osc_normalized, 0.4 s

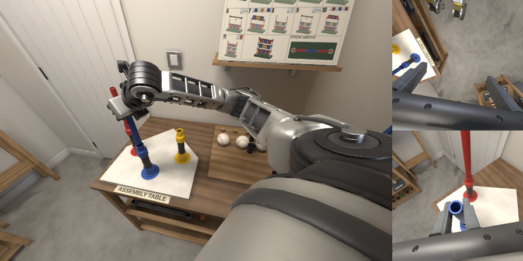R 524 -140 351, 73 13 -67, 17 -98 0, 20. L 292 177 570, 0 0 -100, 0 100 0, 110. Base. Head -43 40. Camera 102 -58 587, 56 -52 -64, -68 -73 0

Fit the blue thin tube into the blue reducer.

[-0.007, 0.001, -0.054, 0.000, 0.000, 0.000, 0.98, 0.000, 0.000, 0.000, 0.000, 0.000, 0.000, -1.00, 0.000, 0.000, 0.000, 0.000, 0.000]
